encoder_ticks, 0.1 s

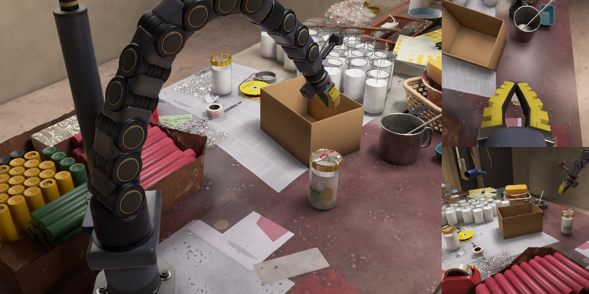R joints -39 10 6 24 -19 7 7, 436 305 259, 43 33 -84, 61 -79 0, 0. Camera 172 -699 795, 1 84 -54, 100 -5 -5
1599,2167,2119,2320,1837,2124,2133,0

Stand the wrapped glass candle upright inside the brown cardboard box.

1618,2168,2109,2330,1841,2110,2145,40
